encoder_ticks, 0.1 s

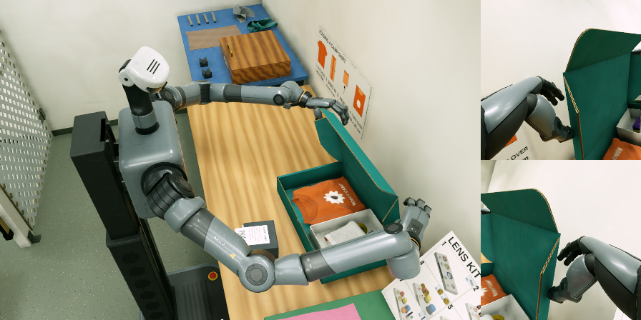R joints 40 51 -7 63 113 -61 -42, 720 -329 278, 27 63 -73, 71 38 59, 59, tips 16 8 124, 27 84 125, 6 84 125, -16 84 121. L joints 38 54 -35 99 79 -22 7, 701 117 278, 32 -61 -72, -74 32 -60, 59, tips 16 -9 124, 27 -84 125, 6 -84 124, -16 -84 121. Torso joints 696. Base. Camera 150 -935 1214, 12 71 -69, 97 -23 -6
2504,2629,1969,2765,3336,1357,1565,59,16,8,124,27,84,125,6,84,125,-16,84,121,2481,2661,1654,3174,2951,1793,2125,59,16,-9,124,27,-84,125,6,-84,124,-16,-84,121,696,0,0,2048

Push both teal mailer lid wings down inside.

2493,2628,1968,2785,3333,1368,1575,58,18,10,124,27,84,125,6,84,125,-16,85,121,2481,2653,1650,3177,2923,1796,2149,58,17,-10,124,27,-84,125,6,-83,124,-16,-85,121,696,0,0,2048
